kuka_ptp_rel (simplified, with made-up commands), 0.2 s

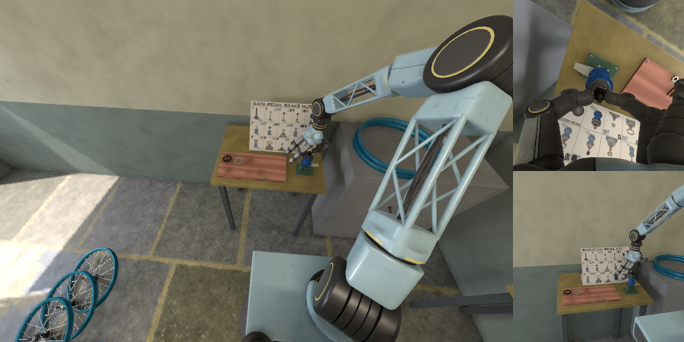R joints 28 42 36 105 -34 44 -86, 713 -15 136, 1 0 -100, -38 92 0, 16, tips 0 -20 158, 30 124 157, 0 20 161, -30 123 158. Torso joints 554. Camera 14 209 868, 61 5 -79, 8 -100 0

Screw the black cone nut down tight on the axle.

GRIP(10.8)
SET_thumb({thumb_x 0.0, thumb_y 4.5, thumb_z 0.3})
